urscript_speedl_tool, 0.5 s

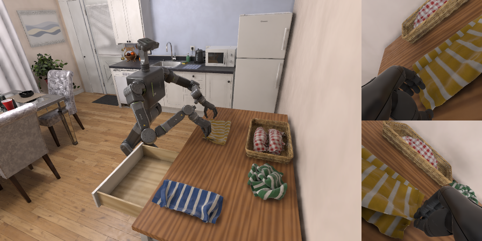R 137 751 1163, 13 99 -5, 94 -14 -31, 0, tips 16 39 125, 22 51 126, 4 48 126, -13 47 121, -27 49 109. L 199 762 1436, 6 100 -2, -96 7 29, 42, tips 15 -19 124, 21 -75 125, 4 -75 126, -13 -76 122, -28 -78 109. Base. Camera 1674, -3 48 88, 100 6 0

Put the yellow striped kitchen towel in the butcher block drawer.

speedl(in_tool([0.000, 0.000, 0.000, 0.00, 0.00, 0.00]), a=5) # right
rq_move(254) # right
set_thumb([0.000, 0.000, 0.000]) # right
set_index([0.000, 0.000, 0.000]) # right
set_middle([0.000, 0.000, 0.000]) # right
set_ring([0.000, 0.000, 0.000]) # right
set_little([0.000, 0.000, 0.000]) # right
speedl(in_tool([0.000, 0.007, 0.004, -0.02, 0.00, -0.01]), a=5) # left
rq_move(144) # left
set_thumb([0.000, 0.000, 0.000]) # left
set_index([0.000, 0.000, 0.000]) # left
set_middle([0.000, 0.000, 0.000]) # left
set_ring([0.000, 0.000, 0.000]) # left
set_little([0.000, 0.000, 0.000]) # left
set_base([0.000, 0.000, 0.000])
